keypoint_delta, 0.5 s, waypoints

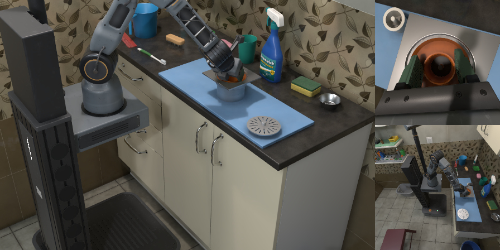R 159 866 1590, 33 73 60, 88 -1 -47, 57. Base. Camera 965, 0 56 83, 100 0 0

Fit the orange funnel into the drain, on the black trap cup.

R500500500487500507513499493 B500500500
